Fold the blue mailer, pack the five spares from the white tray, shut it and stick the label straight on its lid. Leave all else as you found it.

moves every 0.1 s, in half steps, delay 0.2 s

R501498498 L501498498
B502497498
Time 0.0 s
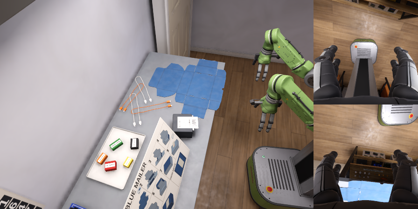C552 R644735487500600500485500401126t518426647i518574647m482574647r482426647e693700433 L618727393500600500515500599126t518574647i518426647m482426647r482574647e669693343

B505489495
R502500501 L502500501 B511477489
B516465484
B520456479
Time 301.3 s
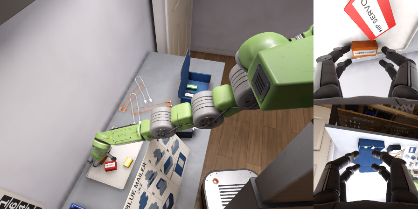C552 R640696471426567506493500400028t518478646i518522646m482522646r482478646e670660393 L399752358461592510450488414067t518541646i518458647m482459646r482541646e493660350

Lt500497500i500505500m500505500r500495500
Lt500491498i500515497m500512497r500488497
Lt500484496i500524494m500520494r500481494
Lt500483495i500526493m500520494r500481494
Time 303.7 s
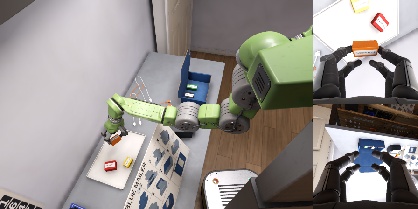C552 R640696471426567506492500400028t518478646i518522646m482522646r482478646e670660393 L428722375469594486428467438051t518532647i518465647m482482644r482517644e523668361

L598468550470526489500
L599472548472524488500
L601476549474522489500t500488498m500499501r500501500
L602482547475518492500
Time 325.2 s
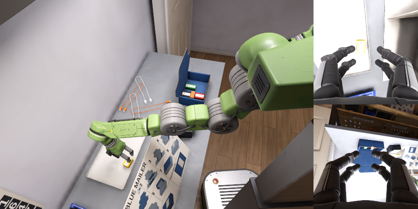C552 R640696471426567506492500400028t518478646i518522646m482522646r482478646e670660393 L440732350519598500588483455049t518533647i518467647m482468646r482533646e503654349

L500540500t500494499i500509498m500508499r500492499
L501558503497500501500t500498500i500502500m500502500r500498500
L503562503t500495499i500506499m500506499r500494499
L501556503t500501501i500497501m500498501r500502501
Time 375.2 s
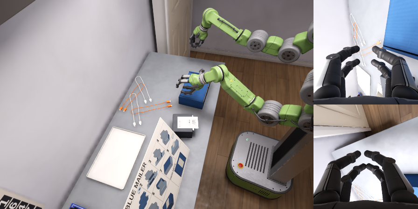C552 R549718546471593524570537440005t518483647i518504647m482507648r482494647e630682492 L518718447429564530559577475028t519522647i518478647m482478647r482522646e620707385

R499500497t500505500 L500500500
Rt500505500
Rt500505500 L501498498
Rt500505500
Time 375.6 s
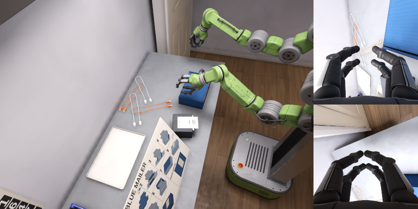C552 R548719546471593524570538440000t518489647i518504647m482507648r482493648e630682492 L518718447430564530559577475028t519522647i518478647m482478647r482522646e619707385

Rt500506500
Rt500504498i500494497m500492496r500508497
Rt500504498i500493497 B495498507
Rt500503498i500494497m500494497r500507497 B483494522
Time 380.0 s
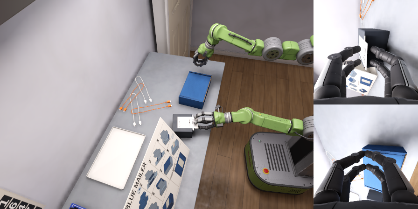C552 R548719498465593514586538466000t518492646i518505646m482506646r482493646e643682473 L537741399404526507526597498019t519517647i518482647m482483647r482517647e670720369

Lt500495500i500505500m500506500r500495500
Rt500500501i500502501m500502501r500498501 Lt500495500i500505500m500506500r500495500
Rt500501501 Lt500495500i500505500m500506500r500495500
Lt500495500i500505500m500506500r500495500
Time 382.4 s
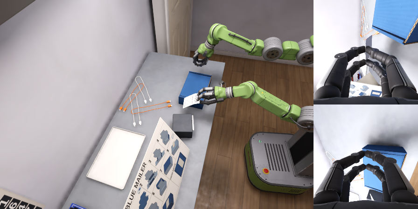C552 R548719498465593514586538466000t518492646i518505646m482507645r482493645e643682473 L542721433411539522538592490000t519505645i518494646m482496646r482506646e663711379

Ri500496499 L517500594501518498500
L519504584501512498500
L522508577499508497500
L524510571
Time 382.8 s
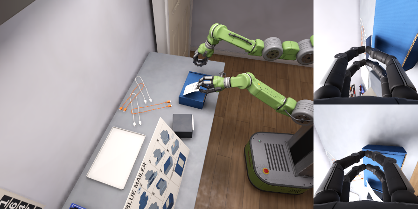C552 R548719498465593514586538466000t518492646i518505646m482507645r482493645e643682473 L546721454414541532538591486000t519505645i518494646m482496646r482506646e659708386

Rm500497499r500503499 L522514555
L517518533501500498500
L512522514
L513526501
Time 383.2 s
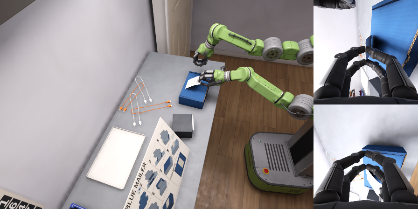C552 R548719499465593514586538466000t518492646i518505646m482507645r482493645e643682473 L550725466415542533539591485000t519505645i518494646m482496646r482506646e659706392

L514526493
L515526491
L514520493
Rm500496499r500504499 L508508497
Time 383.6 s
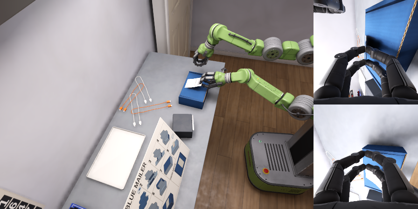C552 R548719498465593514586538466000t518492646i518505646m482507645r482493645e643682473 L552731466416542533540591485000t519505645i518494646m482496646r482506646e660709391

hold
hold
hold
hold
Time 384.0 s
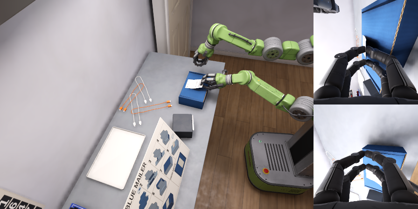C552 R548719498465593514586538466000t518492646i518505646m482506646r482493646e643682473 L553732466416542533539591485000t519505645i518494646m482496646r482506646e661709391

hold
L502496496
hold
hold
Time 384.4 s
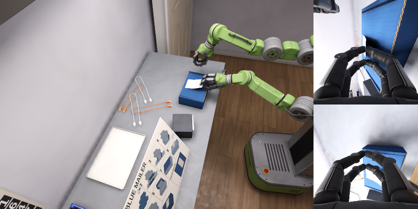C552 R548719498465593514586538466000t518492646i518505646m482506646r482493646e643682473 L553732465416542533539591485000t519505645i518494646m482496646r482506646e661709391

L503500497
Rt500503499
L502498494500502500500
L502498490500506500500
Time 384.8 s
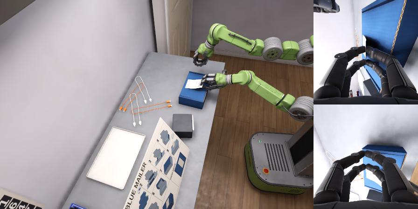C552 R548719498465593514586538466000t518492646i518505646m482506646r482493646e643682473 L553732465416542533539591485000t519505645i518494646m482496646r482506646e661709390

Rt500502499 L503498488500508500500
hold
hold
L503498499
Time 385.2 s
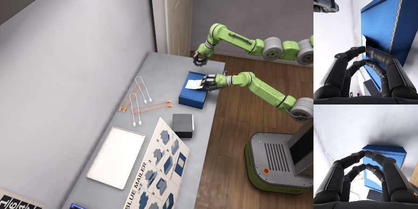C552 R548719498465593514586538466000t518492646i518505646m482506646r482493646e643682473 L553732464417542536539591483000t519505645i518494646m482496646r482506646e662710388

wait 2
L498488499t500489494i499517491m499518490r499482490
L496480500t500496498i500507497m500507497r500493497
L493478501t500501500i500499500m500499500r500501500
L496486500t500501500m500499500r500501500
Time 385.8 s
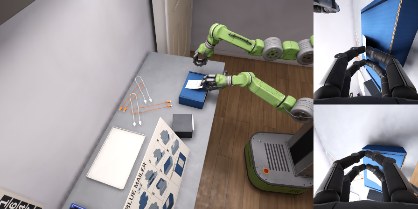C552 R548719498465593514586538466000t518492646i518505646m482506646r482493646e643682473 L553730464417542537539591483000t519505645i518494646m482495646r482506646e661709389

L497488501t500502500i500498500m500498500r500502500
L498488499t500502500i500498500m500498500r500502500
Rm500497499r500503499 L498486499t500505500i500495500m500494500r500505500
L498490499t500513500i500489500m500488500r500513500
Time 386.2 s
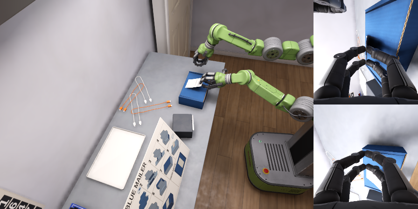C552 R548719498465593514586538466000t518492646i518505646m482506646r482493646e643682473 L551728465417542536539591483000t519507646i518492646m482493646r482508646e660708390

L498494499t500521500i500484500m500483500r500521500
Lt500527499i500481500m500480500r500527499
Lt500524499i500485501m500484501r500526499
L503498497t500517498m500490500r500519498
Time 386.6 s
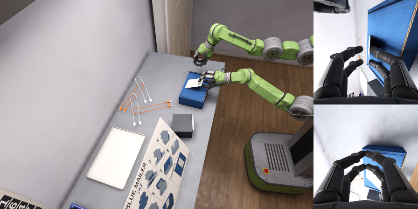C552 R548719498465593514586538466000t518492646i518505646m482507646r482493646e643682473 L551726465417542536539591483027t519523646i518481646m482481646r482523646e659707390

Lt500509499r500511499
L501496498t500501500i500504499m500505499r500499500
L498490499t500497501i500503500m500503500r500495501
L496484500t500496501i500501500m500501501r500495501
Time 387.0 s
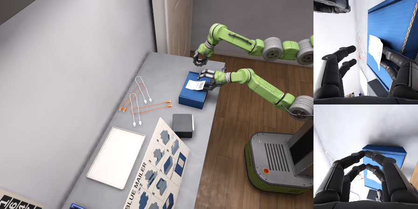C552 R548719498465593514586538466000t518492646i518505646m482507646r482493646e643682473 L551726465417542536539591483059t519544644i518469647m482469647r482544645e660707390

L496482500t500499500i500497500m500497500r500499500
L496484500t500501500i500496500m500496500r500501500
L496486500t500503500i500496500m500496500r500503500
L498486499t500506500i500492500m500492500r500506500
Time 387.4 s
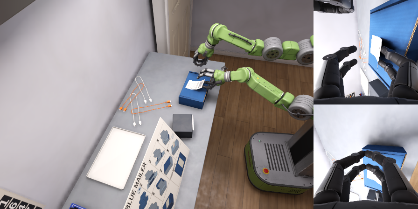C552 R548719498465593514586538466000t518492646i518505646m482507646r482493646e643682473 L550723466417543536539591483055t519541645i518470647m482470647r482540645e658706391

L498488499t500513501i500482500m500482500r500513501
L498488499t500518501i500478500m500478500r500520501
L496486498t500524500i500477500m500477500r500525500
L496486500t500526497i500480500m500480500r500528497
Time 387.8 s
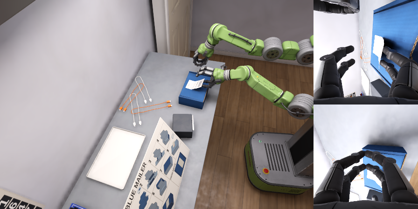C552 R548719498465593514586538466000t518492646i518505646m482507646r482493646e643682473 L549721466417542536539591483076t519551646i518458647m482458647r482549646e657705392

L497486501t500517498i500481500m500481500r500528494
L498488499i500485499m500485499r500521493
Ri500496498 L497488501r500511496
L498486499t500497502i500496500r500497502
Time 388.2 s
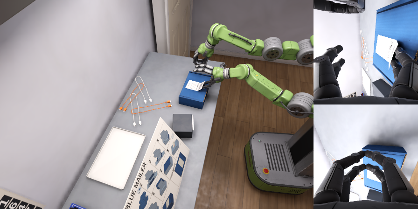C552 R548719498465593514586538466000t518492646i518505646m482507646r482493646e643682473 L548718466417543536539591483126t518579644i518432647m482432647r482582643e656704392

L500488500t500496502r500488505
L503494497t500495502r500487506
L515496491t500495502r500491503
L528498486
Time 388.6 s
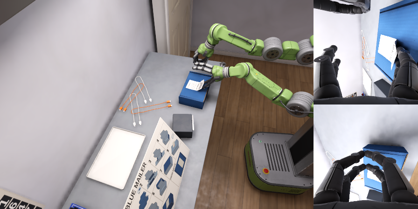C552 R548719498465593514586538466000t518492646i518504646m482507646r482493646e643682473 L547717467417542536539591483126t518576646i518425647m482426646r482580645e656703393

L533498483
L532498485
L521498491t500501500
hold
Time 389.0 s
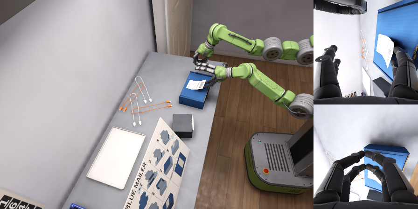C552 R548719498465593514586538466000t518492646i518504646m482507646r482493646e643682473 L552716464417542536539591483126t518572647i518426647m482426646r482574646e660706390

L501498498
hold
hold
hold
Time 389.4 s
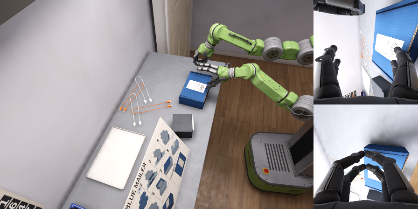C552 R548719498465593514586538466000t518492646i518504646m482507646r482493646e643682473 L554717464417542536539591483126t518574647i518426647m482426646r482574646e661706389

L499496465499500497500
R499498493 L494494432496500494500
R482506466 L491496418497500492500
R464516437499502497500 L491496418498498490500
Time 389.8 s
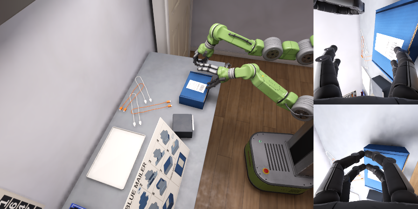C552 R548719499465593514586538466000t518492646i518504646m482507646r482493646e643682473 L553716459418544536540590482126t518574647i518426647m482426646r482574646e662706386

R455520422 L489496417498498490500
R453520422501502498500 L488494419497500492500
R456520425501502498500 L490494420495500491500
R461522432499502497500 L492494425495498491500
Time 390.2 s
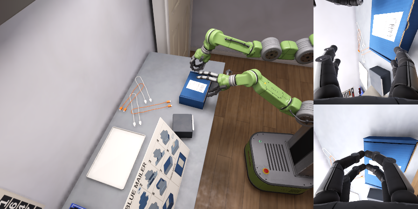C552 R540723486467593513586536465000t518492646i518504646m482507646r482493646e635678467 L551716442421550535546587481126t518574647i518426647m482426646r482574646e663707379

R476532453498504499500 L498496454
R491540475499506502500 L500498485
R501546492499508502500
R504544500
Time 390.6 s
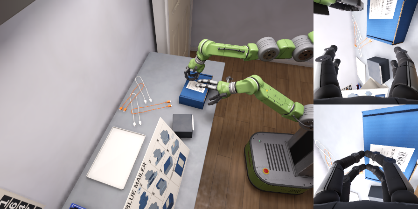C552 R533729474469594514586534462000t518492646i518504646m482507646r482493646e630674462 L549715430423554533550584479126t518574647i518426647m482426646r482574646e663706376

R504532500
R503520499
R503508497502494501500
R504504495500490500500i500497499m500497499
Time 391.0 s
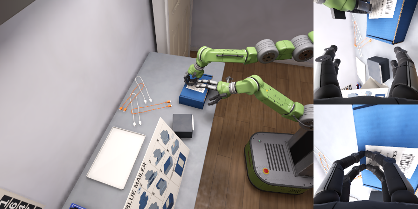C552 R533737473469594515585534460000t518492646i518504646m482506646r482493646e630677462 L549715430423554533550584479126t518574647i518426647m482426646r482574646e663706376

R502510496
R503514499500498500500
R505514498t500502499
R510514496
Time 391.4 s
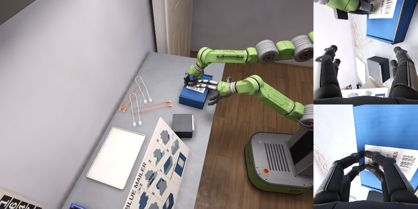C552 R533738473468594513586535463000t518491646i518504645m482505645r482493646e630677462 L549715430423554533550584479126t518574647i518426647m482426646r482574646e663706376

R520512493i500499500
R531512489m500501500
R539510486i500501500
R541510485t500503498
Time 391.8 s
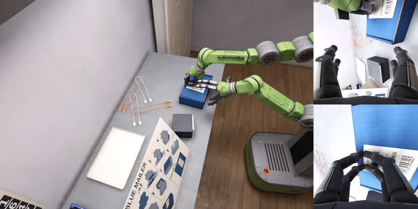C552 R534738472468594514586535464000t518490646i518501645m482503644r482491647e633681461 L549715430423554533550584479126t518574647i518426647m482426646r482574646e663706376

R541510485r500505498
R539510484t500502499
R539510484
R539508484
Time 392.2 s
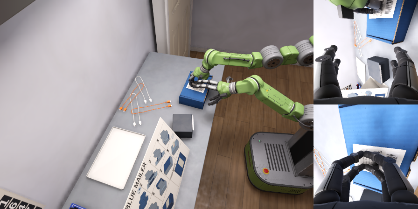C552 R542738469467593514586535464000t518490646i518502644m482504644r482491647e640687459 L549715430423554533550584479126t518574647i518426647m482426646r482574646e663706376

R539508486
R539508486
R536508487
R531506489i500501501
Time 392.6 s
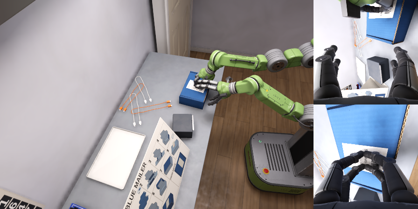C552 R549739466467594514586535464000t518489646i518502644m482504644r482491647e647692458 L549715430423554533550584479126t518574647i518426647m482426646r482574646e663706376

R520502493
R510496496
R507482499i500501500r500504498
R507470499
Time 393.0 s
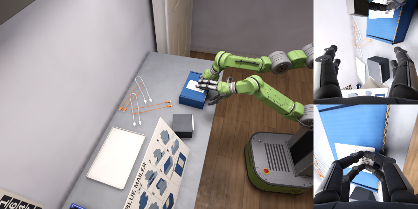C552 R554739464468594514586535464000t518490646i518503645m482505644r482492646e650693457 L549715430423554533550584479126t518574647i518426647m482426646r482574646e663706376

R505472498t500504498i500495497m500495498r500507496
Rt500510495i500486492m500486493r500516492
Rt500515492i500480488m500479489r500522488
Rt500508496i500489494m500488494r500513493
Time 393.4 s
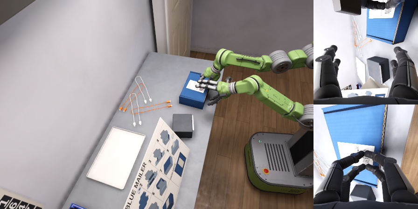C552 R555734464468594514587534464000t518491645i518504645m482506645r482493645e650692457 L549715430423554533550584479126t518574647i518426647m482426646r482574646e663706376

Rt500501500i500499500m500499500r500502499
Rt500499500i500501500m500501500r500501499
R502498501t500499500i500501500r500501499 L503500499
hold
Rt500503499i500495499m500495498r500505498 L502500501
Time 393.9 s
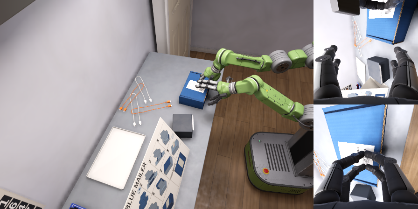C552 R555734464468594514587534464000t518490645i518505645m482507645r482493645e650692457 L549715430423554533550584479126t518574647i518426647m482426646r482574646e663706376

Rt500510495i500487493m500486493r500514493
R502498501t500515492i500480488m500480488r500521488
Rt500508496i500489494m500489494r500512494 L503498499
Rt500499500i500500501m500500501r500501499
Rt500498501i500502501m500502501r500499500
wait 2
Rt500505498i500493497m500493497r500507497
